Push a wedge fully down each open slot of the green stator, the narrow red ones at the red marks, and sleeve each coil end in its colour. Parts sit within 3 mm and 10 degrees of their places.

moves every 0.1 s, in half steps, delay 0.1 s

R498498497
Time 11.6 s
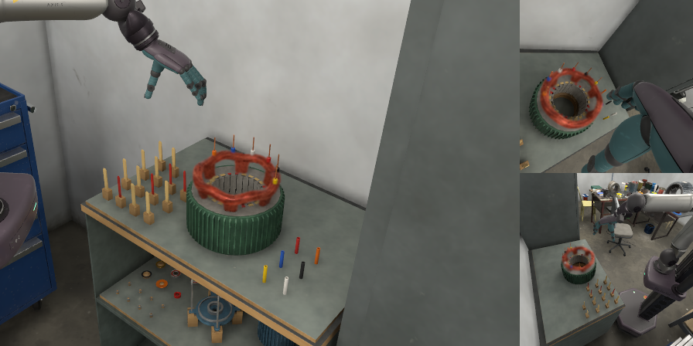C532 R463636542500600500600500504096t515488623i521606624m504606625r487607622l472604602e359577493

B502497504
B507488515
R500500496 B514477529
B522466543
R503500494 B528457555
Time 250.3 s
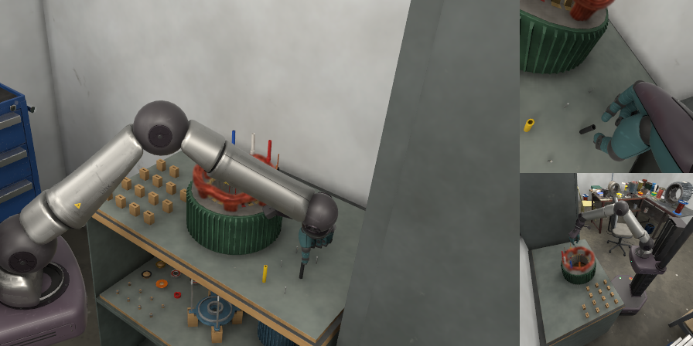C532 R544716504500600500520500598009t515530624i515564625m507543574r490541566l479539560e465621475

R497540502t500503500i500496500
R497534499
R499524498t500503500i500496500
Rt500503500i501496500
R499504498i501496500
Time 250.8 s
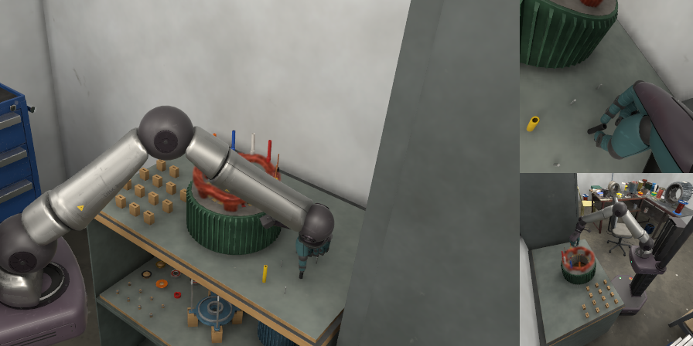C532 R544723504500600500520500598004t515533624i516560625m507543574r490541566l479539560e467624475

Rt500503500i501496500
Rt500503500i500496500
Ri500496500
Rt500501500i500498499
Rt500505499i501494498m500500498r500500499l500501498
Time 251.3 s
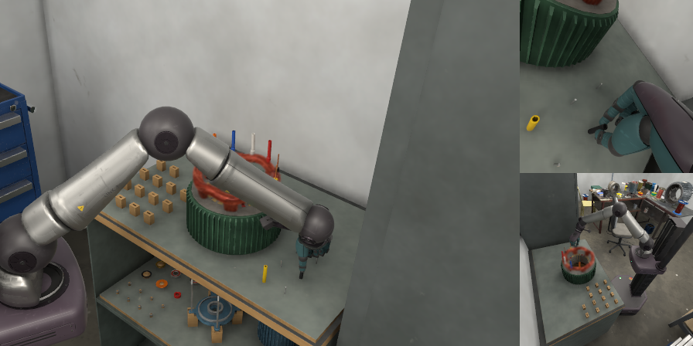C532 R544723504500600500520500598000t515535624i516556626m507543574r490541566l479539560e467624475

R497494499t500506498i501494497m500500497r500500497l501500497
R497474499t501507498i501493498m500500497l501500497
R498448504t501507498m500500497r500500497l501500497
R493418520m500500497r500500497
R486398543502500499500m500500497l500500498
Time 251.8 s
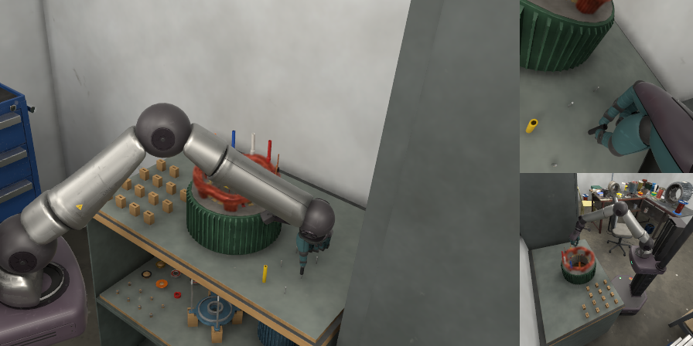C532 R544718505500600500520500598000t515536624i516555625m507544570r490541562l479539556e466623475

R478384570m500500497r500500497l500501498
R472380592e446462534
R469380606503500501500m500500497r500501498l500501498e447468540
R467382611
R465386615
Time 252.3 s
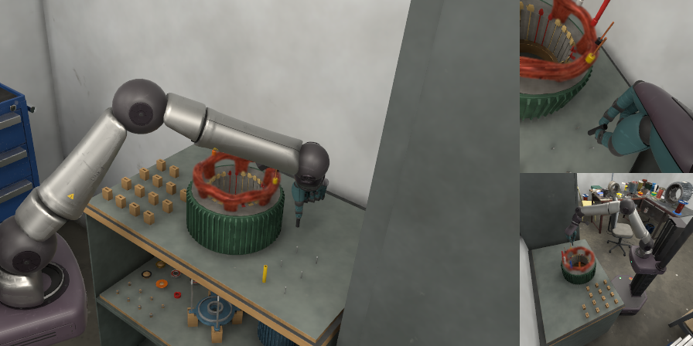C532 R538690525500600501520499598000t515536624i516555625m507544566r490541559l479540553e453613482

R465388615502500499500m500501499r500501499l500501499
R464392618
R465400615
R469422599502500499500
R475448577
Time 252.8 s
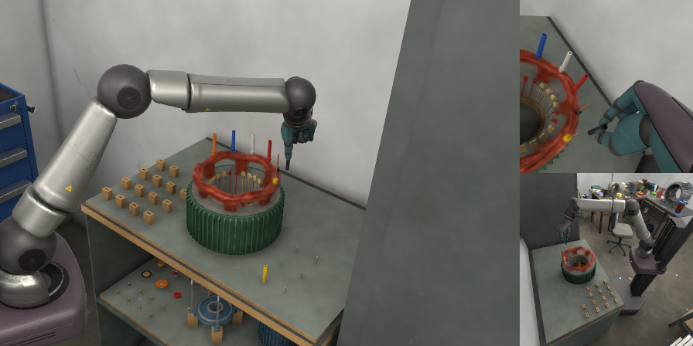C532 R531668551501600502520498598000t515536624i516555625m507545565r490542558l478541552e446611489

R486474543
R492490518503500501500
R498498501
hold
hold
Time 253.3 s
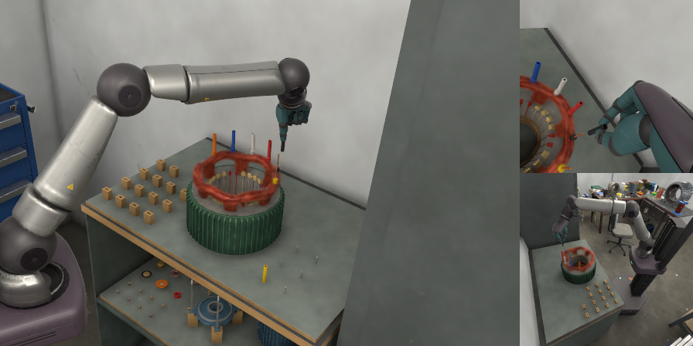C532 R529665556500600503520497598000t515536624i516555625m507545565r490542558l478541552e446611491

hold
hold
R500500496
hold
hold
R500498496
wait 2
R492500498498500501500
R487502498495500503500
R486502499
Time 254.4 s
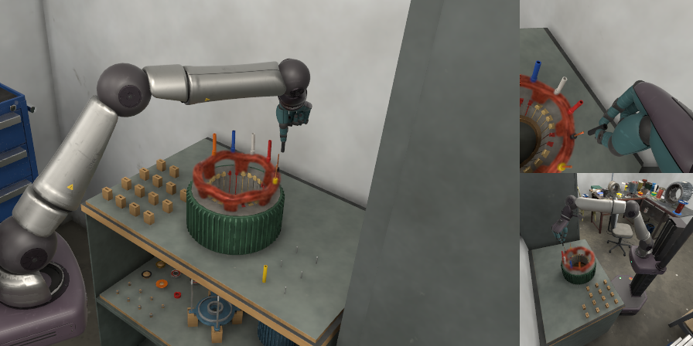C532 R528665556500600502520498598000t515536624i516555625m507545565r490542558l478541552e446611491

R489504497
hold
R496500498
hold
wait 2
R496500498
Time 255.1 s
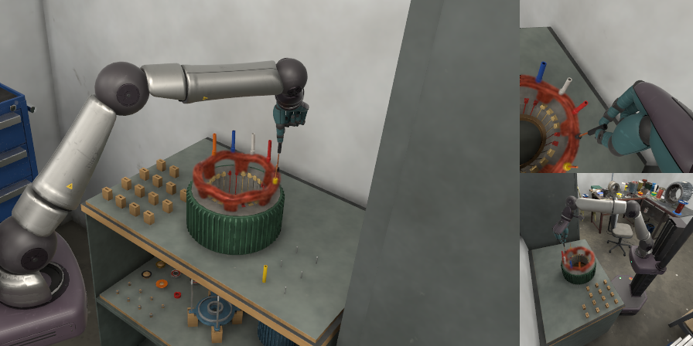C532 R527666556499600500520500598000t515536624i516555625m507545565r490542558l478541552e445611491

R496502498
R496506498
R499508498
R499512498
R499514498
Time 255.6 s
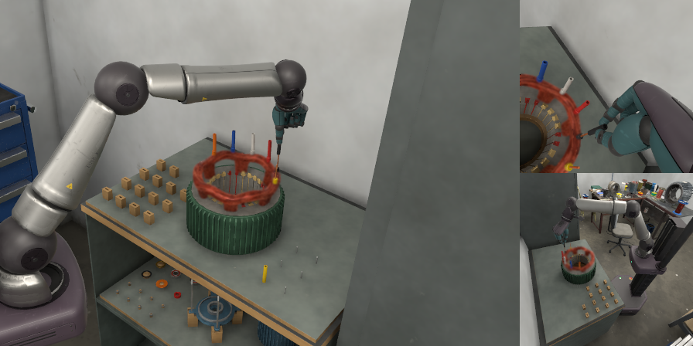C532 R527668556499600500520500598000t515536624i516555625m507545565r490542558l478541552e445611491

R498512497
R498506497
hold
hold
R499514498t501509497i501492497
R499528498t502512496i502489496m500500499r499501499e501506509
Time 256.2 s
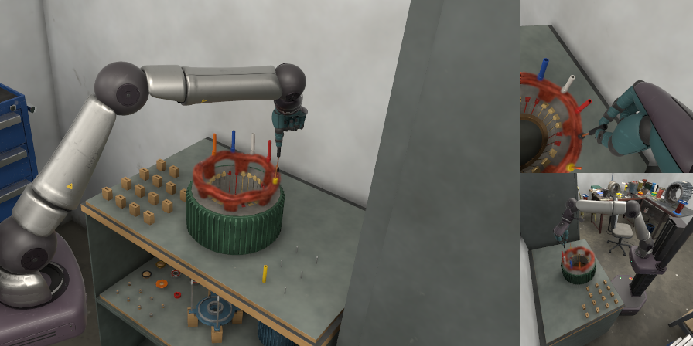C532 R526669556499600500520500598000t515536624i516555625m507545565r490542558l478541552e445611491

R498540497
R498542497i502488495m500500498l500501499
R498538497r500500499
R500530496i502488496
R498520497
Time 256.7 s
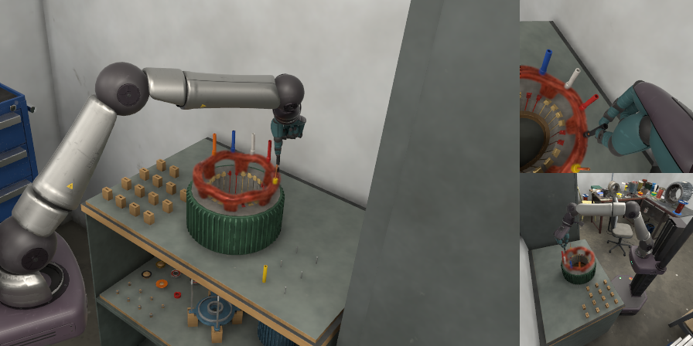C532 R526676556499600501520500598000t515536624i516554625m507545563r490543557l478542551e445612492

hold
R499506498
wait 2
R498502497t501509498i501491497
Rt500503499i500497499
R498500497t500499500i500501500
Rt500497500i500503500
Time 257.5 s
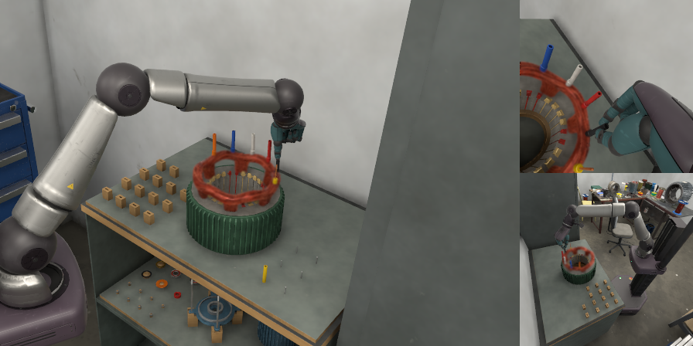C532 R526678556499600501520500598000t515536624i516555626m507545563r490543556l478542551e445612492

R498498497t500495500i499505500
R498494497t500493500i499509499m500499505r500499502l501498502
R499482498t500496500m500499504r500498506l500499503
R500470496i500504500m499499508r500499504l501498506
R499450482l500499503
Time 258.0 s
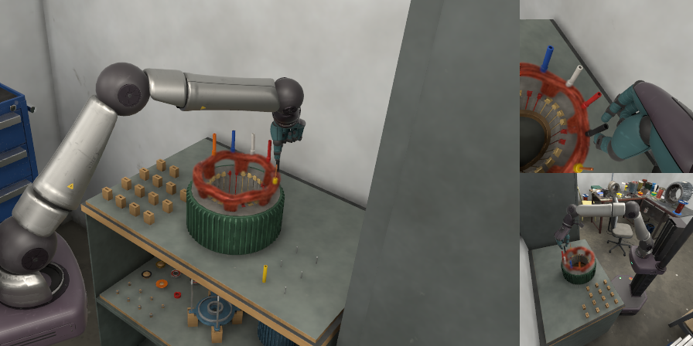C532 R526676556499600500520500598010t514529624i515565625m507544568r490541561l478540554e445612492

R495440459m499501504r500500502l501498503
R492462417m500500502l501499503
R488498380m500500502r500500502
R489538356m500500502r500500502
R489562356m500500502r500500502l500500501e482476453
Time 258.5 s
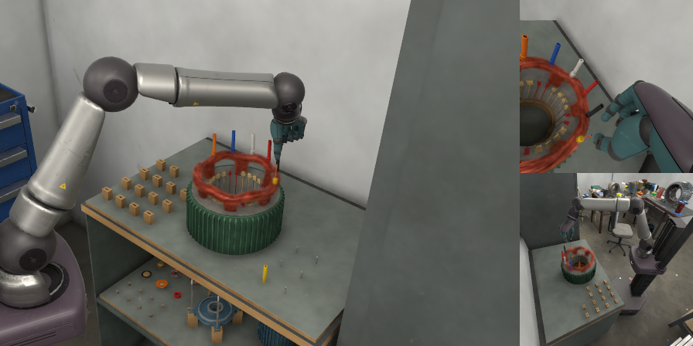C532 R525670541499600501520500598010t515529624i516564626m506543572r490541563l479539558e442607486

R487580362r500500502
R488592371
R487602378r500499501
R490610386r500499501
R490622402
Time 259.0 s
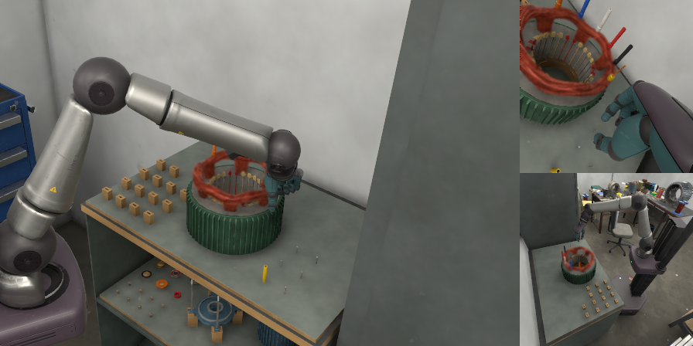C532 R523689513499600501520499598010t515529624i516564626m506543574r490540565l479539559e440603476

R491626420
R492614447e548528495
R494588469
R496552489499500498500
hold
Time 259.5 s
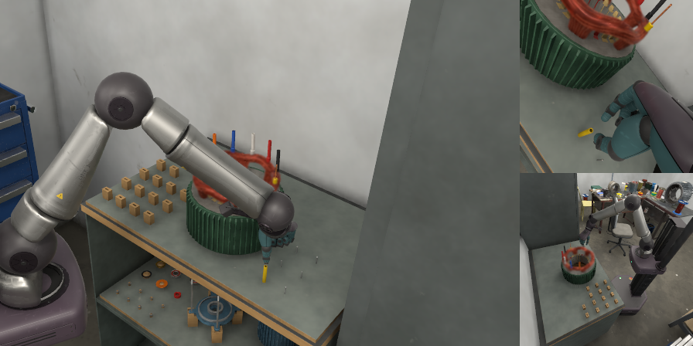C532 R521714499499600501520499598010t515529624i516564626m506543574r490540566l479539559e450608473

R499504498
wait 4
R498498501
hold
hold
R497512502
R496528505
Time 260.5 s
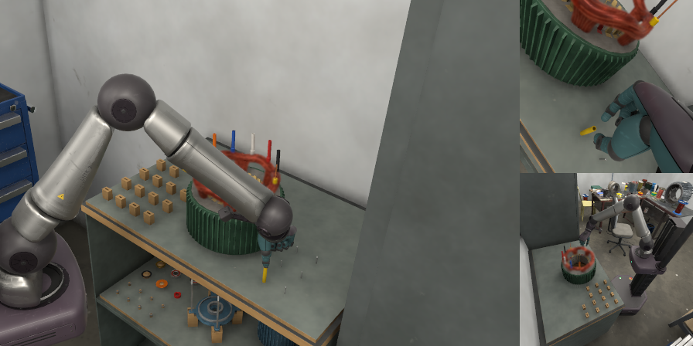C532 R522715499500600500520500598010t515529624i516564626m506543574r490540566l479539559e451609473

R495538503
R497536502t500504500i500495500
R497526499
R499516498i500495500
R499508498t500503500i500494500
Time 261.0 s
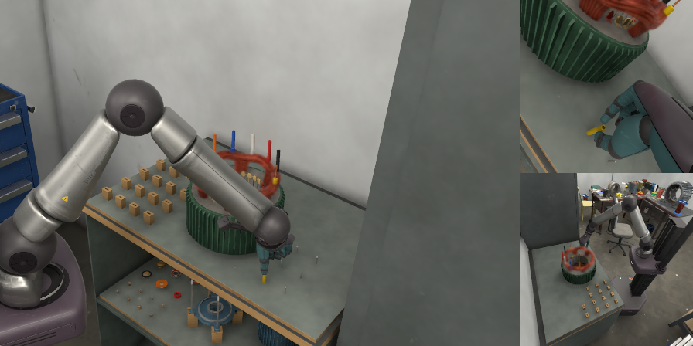C532 R521722500499600500520500598004t515533624i516560626m506543574r490540566l479539559e454611473

Rt500503500
Rt500503501i501494500
Rt500504500i501494499
Rt501502499i501495498
Rt501507497i501492497m500500497r500500497l500501498
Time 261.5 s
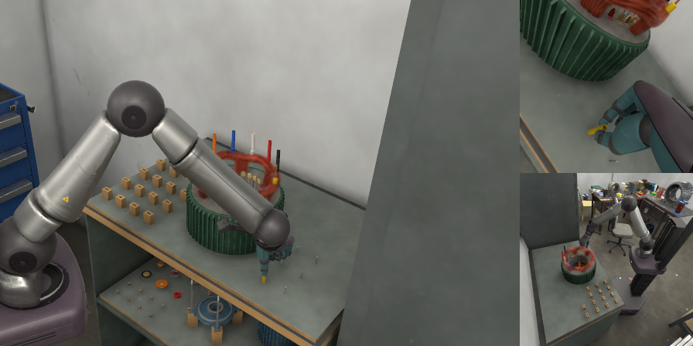C532 R521723500500600500520500598000t515535625i516555626m506543574r490540566l479539559e455612473

Ri501493497l501500497
R499496498t501509498i501493498m500500497r500500497l501500497
R499478498t501508498m500500497r500500497l501501498
R499454503m500500497r500500497l500500498
R501424513500502500500
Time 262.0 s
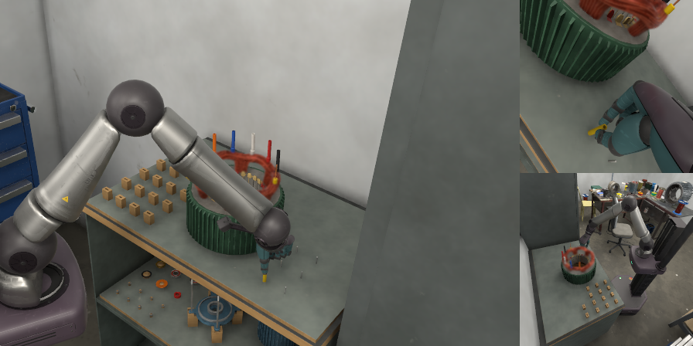C532 R521721500499600500520500598000t515536624i516555626m506544570r490540562l479540556e454611473

R504404530m500500497r500501497l500500498
R508388553500504500500
R510382573500504500500e451474524
R511378588502506499500i501492497m500501498r500501499l500501499e456480528
R513380594502506499500
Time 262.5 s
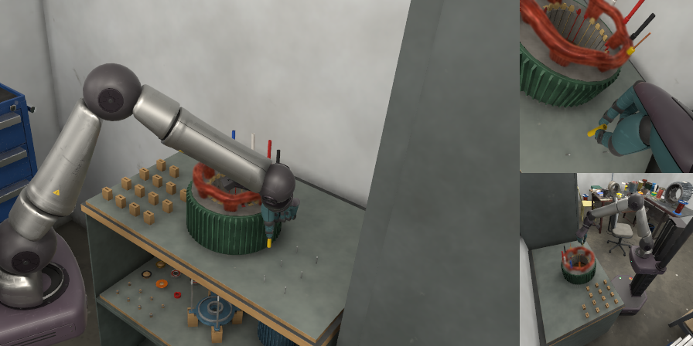C532 R523699510500600500523500597000t515536624i516554626m506544566r490541559l479540553e445605475

R512382597502506499500
R513386599502506499500t501507498m500500499r500501499l500501499
R512390601
R513398599504504500500
R509420585504504500500
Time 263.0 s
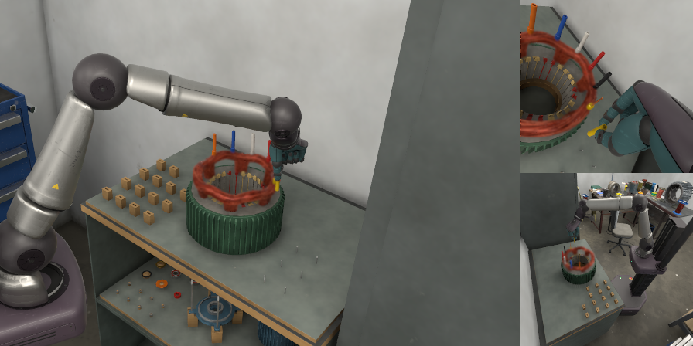C532 R526674532500600501527499596000t515535624i516554626m506545565r490542557l478541552e439603480

R507446565
R503472537
hold
hold
hold
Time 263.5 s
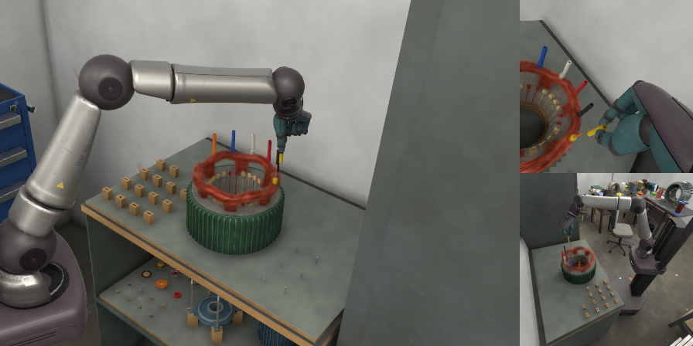C532 R527665543500600503528497596000t515535624i516554626m506545564r490542557l478541552e440605485

hold
hold
hold
R500500496
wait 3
R494500497500500504500
R489502497501500506500
R489502497
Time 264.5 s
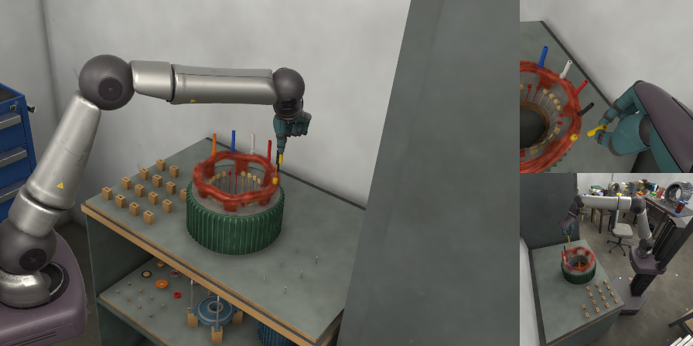C532 R527665543498600503528497596000t515535624i516554626m506545564r490542557l478541552e440606485

R492504498
R495502499
hold
hold
hold
R498500497
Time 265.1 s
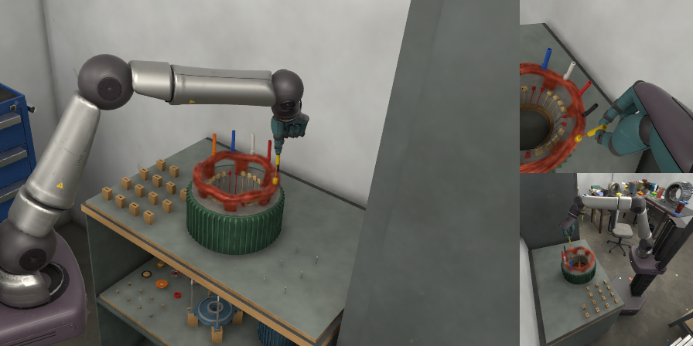C532 R526666543498600503528497596000t515535624i516554626m506545564r490542557l478541552e440605484

R496502498
R496504498
R497508499
R499512498
R499514498
R500510496
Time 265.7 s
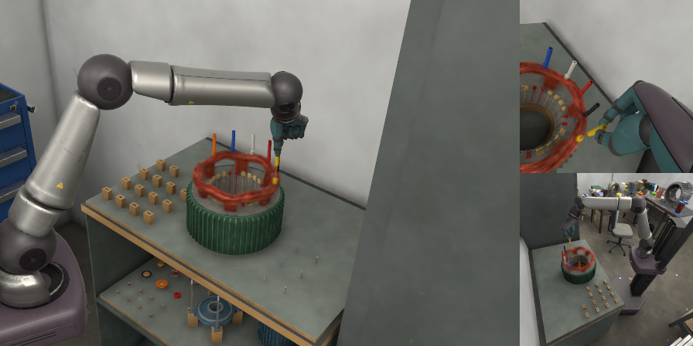C532 R525668543498600503528497596000t515535624i516554626m506545564r490542557l478541552e440605484

R498506497
hold
R499500498
hold
R499502498t502510497i502491497
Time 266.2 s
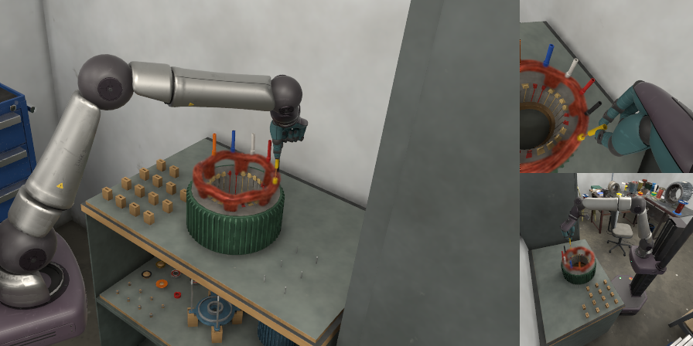C532 R525669543498600503528497596000t515535624i516554626m506545564r490542557l478541552e440605484

R499514498t502513496i502488496m500500499
R499526498r499501499l500500499
R498536497
R498538497i502487495e506506510
R498534497m500501499r500500499
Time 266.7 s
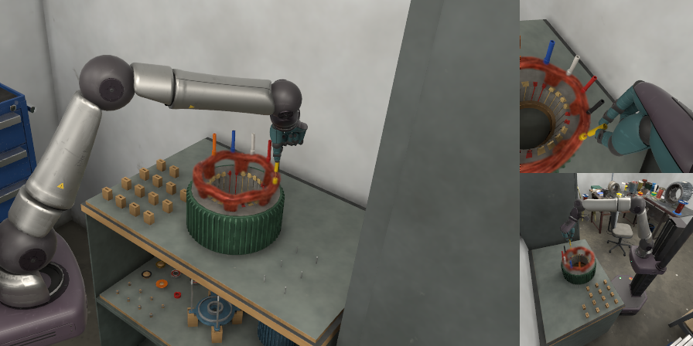C532 R525673543498600503528497596000t515536624i516554626m506545564r490543557l478541551e441606485

R499528498
R499518498
hold
hold
Rt501510497i501491497
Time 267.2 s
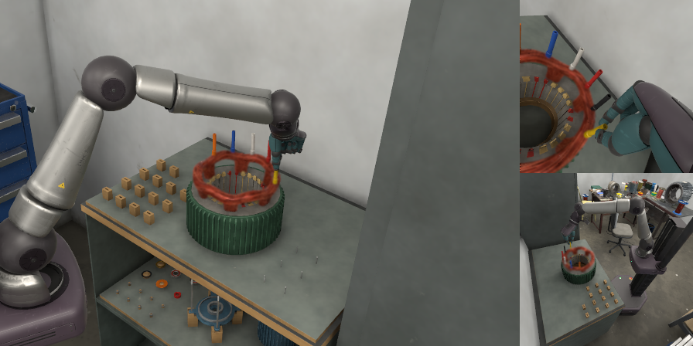C532 R525677543498600504528497596000t515535624i516555626m506546563r490543556l478541551e441606486

R498502497t500503499i500497499
R498500497t500499500i500501500
Rt500497500i500503500
R499498498t500495500i499505500
R499496498t500492500i499510499m500498504r500499502l500500503
R499492498t500496500i499508499m500499504r500498506l500499503
R499490498t500499500i499505500m500500505r500499504l501498506
R499474498m500500503r500499503l501499504
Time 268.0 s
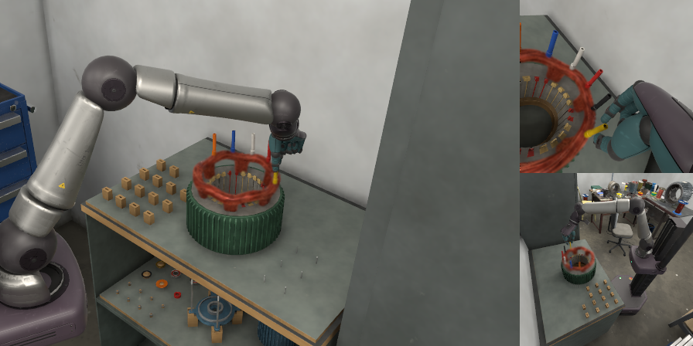C532 R525677543498600503528497596010t515528624i515563625m506544566r490542558l478541553e441606486

R494456494500504500500t500494500i500507500m500498505r500498504l500500503
R479436475500514500500t500483500i500517500m500498505l500500502
R458428451498528501500
R434428422497542499500m500500502r500500502l501500501
R419434404495550499500m500501502r500501501l501500501
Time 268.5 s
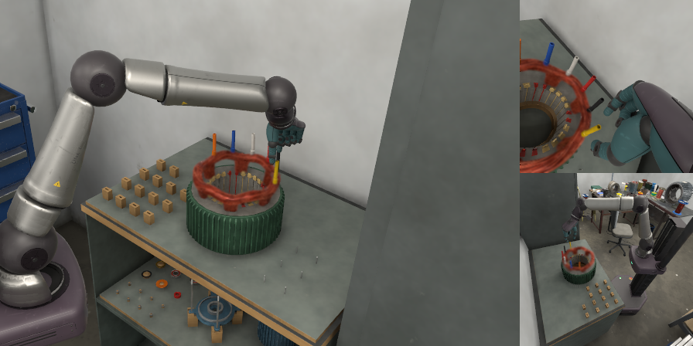C532 R523668540498600503535498594029t515516624i515579626m506542572r490539564l478540558e435602483

R410438395495552499500r500501501
R413442398496552500500r500501501
R428450415497544499500l500499501
R447462436497532499500
R472478463497518499500
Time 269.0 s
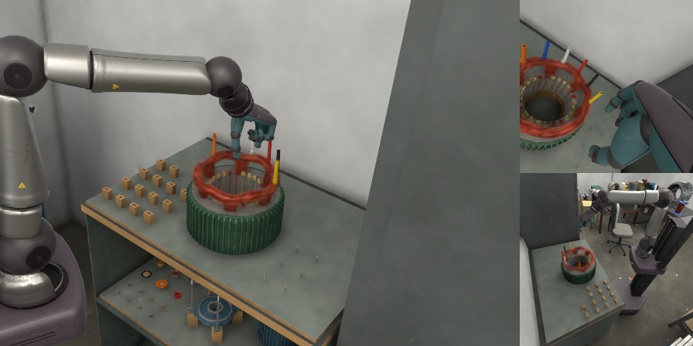C532 R505654519499600501567499574036t515512624i515582626m506543574r490540566l479539559e407592464

R488490484
R498496497498502501500
hold
hold
hold
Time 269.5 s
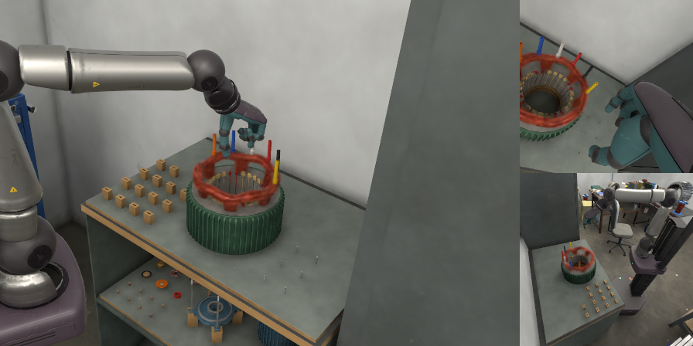C532 R501652515500600500573500568036t515512624i515582626m506543574r490540566l478539560e402592459

hold
hold
R497500499
hold
hold
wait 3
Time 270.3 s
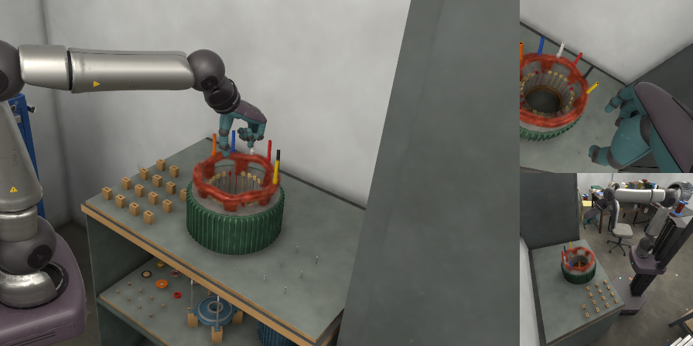C532 R501652515499600500573500568036t515512624i515582626m506543574r490540566l478539560e402592459

hold
hold
hold
hold
hold
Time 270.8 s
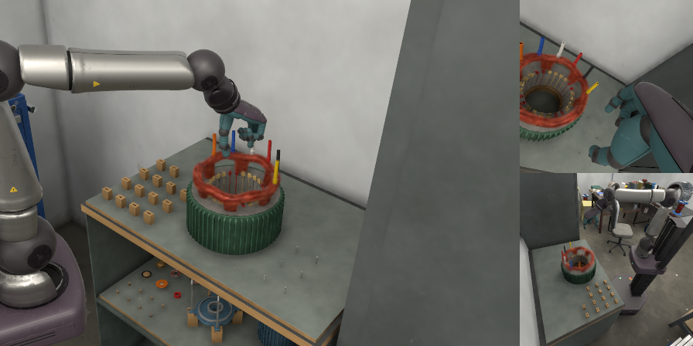C532 R501652515499600500573500568036t515512624i515582626m506543574r490540566l478539560e402592459

done
